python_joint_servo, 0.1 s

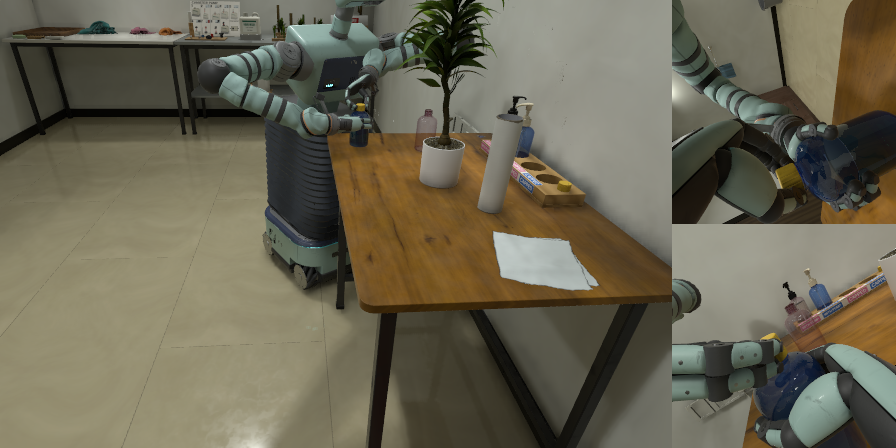R joints 69 89 -73 129 7 28 127, 418 -98 800, -50 84 -21, 86 51 -1, 33, tips 15 17 102, 19 64 103, 5 62 105. L joints 119 40 -85 137 42 -68 40, 427 -114 849, 80 -28 -53, 34 94 0, 20, tips 12 -24 104, 17 -58 105, 3 -56 105. Torso joints 68. Base. Camera 1462 -926 1180, -71 50 -49, 57 82 2
right.servo_j([1.211, 1.546, -1.269, 2.247, 0.128, 0.494, 2.221])
right.gripper.move(0.033)
right.move_thumb(0.015, 0.017, 0.102)
right.move_index(0.019, 0.064, 0.103)
right.move_middle(0.005, 0.062, 0.105)
left.servo_j([2.082, 0.698, -1.490, 2.392, 0.732, -1.195, 0.696])
left.gripper.move(0.020)
left.move_thumb(0.012, -0.024, 0.104)
left.move_index(0.017, -0.058, 0.105)
left.move_middle(0.003, -0.056, 0.105)
torso.move(0.068)
base.move(0.000, 0.000, 0.000)

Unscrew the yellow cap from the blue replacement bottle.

right.servo_j([1.197, 1.537, -1.265, 2.237, 0.130, 0.498, 2.202])
right.gripper.move(0.018)
right.move_thumb(0.017, 0.059, 0.083)
right.move_index(0.017, 0.036, 0.095)
right.move_middle(0.004, 0.048, 0.099)
left.servo_j([2.132, 0.516, -1.476, 2.356, 0.960, -1.682, 1.058])
left.gripper.move(0.005)
left.move_thumb(0.020, -0.068, 0.075)
left.move_index(0.016, -0.030, 0.093)
left.move_middle(0.004, -0.030, 0.091)
